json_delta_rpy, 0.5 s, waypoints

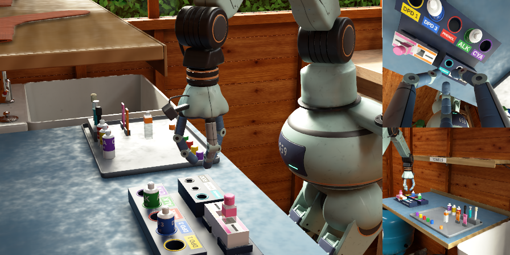R 419 315 129, -1 0 -100, 2 -100 0, 23, tips 0 -20 146, 17 10 146, -17 9 146. Base. Camera 718 1226 512, -27 -91 -32, -96 29 -1

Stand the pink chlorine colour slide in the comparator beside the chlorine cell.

{"arm": {"position": {"x": 17.9, "y": -190.8, "z": -2.0}, "rotation": {"roll": -0.1, "pitch": -0.5, "yaw": -0.5}, "thumb": {"thumb_x": 0.0, "thumb_y": 0.3, "thumb_z": 0.0}, "index": {"index_x": -0.6, "index_y": -0.5, "index_z": 0.0}, "middle": {"middle_x": 0.4, "middle_y": 0.2, "middle_z": 0.0}}, "base": {"forward": -0.2, "left": -0.1, "turn_left": 0.0}}
